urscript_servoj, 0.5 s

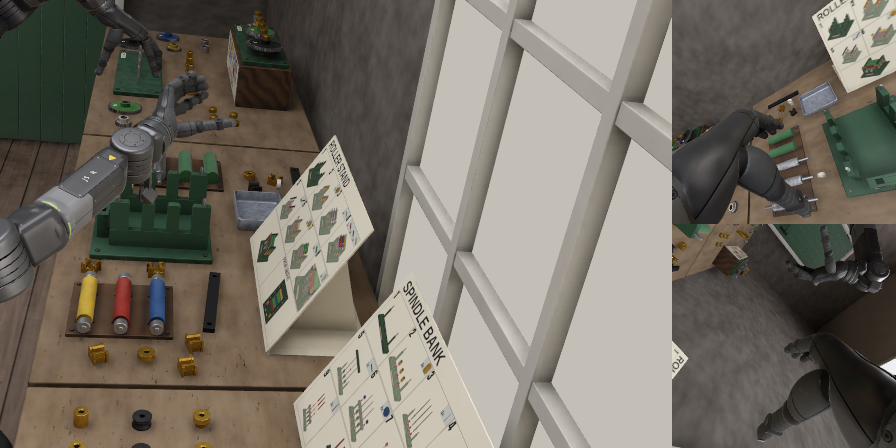R joints 129 69 -97 112 24 2 -10, 596 -193 368, 97 16 18, -18 98 11, 96, tips 15 -12 123, 21 106 124, 4 106 125, -13 107 122, -28 104 102. L joints 141 39 -83 97 92 -97 59, 504 150 316, 0 0 -100, -100 0 0, 96, tips 15 12 123, 21 -106 124, 4 -106 125, -13 -107 122, -28 -104 102. Torso joints 145. Base. Camera 158 -1633 918, 40 80 -45, 92 -37 15
servoj([2.2496, 1.1977, -1.6956, 1.9629, 0.4276, 0.0345, -0.1741]) # right
rq_move(0) # right
set_thumb([0.015, -0.012, 0.123]) # right
set_index([0.021, 0.106, 0.124]) # right
set_middle([0.004, 0.106, 0.125]) # right
set_ring([-0.013, 0.107, 0.122]) # right
set_little([-0.028, 0.104, 0.102]) # right
servoj([2.4613, 0.6747, -1.4522, 1.6975, 1.6025, -1.6994, 1.0268]) # left
rq_move(0) # left
set_thumb([0.015, 0.012, 0.123]) # left
set_index([0.021, -0.106, 0.124]) # left
set_middle([0.004, -0.106, 0.125]) # left
set_ring([-0.013, -0.107, 0.122]) # left
set_little([-0.028, -0.104, 0.102]) # left
set_torso([0.145])
set_base([0.000, 0.000, 0.0000])

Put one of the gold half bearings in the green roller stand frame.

servoj([2.3146, 1.1785, -1.7514, 2.0432, 1.1212, -0.4819, 0.1546]) # right
servoj([2.4629, 0.6747, -1.4513, 1.6968, 1.6033, -1.7007, 1.0265]) # left
